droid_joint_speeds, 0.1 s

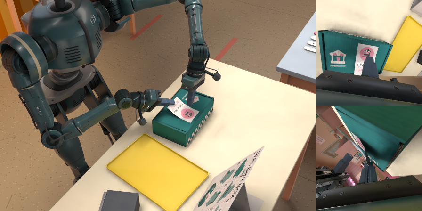R joints 17 6 -54 107 -163 44 -62, 402 164 113, 48 79 -39, -57 -6 -82, 0. L joints 106 46 -122 99 108 -57 52, 479 189 140, 3 -25 -97, 13 -96 25, 0. Torso joints 381. Base. Camera 1135 -759 1179, -48 56 -68, 77 63 -3

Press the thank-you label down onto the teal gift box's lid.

[-0.01, 0.00, 0.00, -0.01, -0.01, -0.01, 0.00, 1.00, -0.30, -0.21, -0.03, -0.25, -0.08, 0.23, -0.03, 1.00, 0.005, 0.000, 0.000, 0.00]
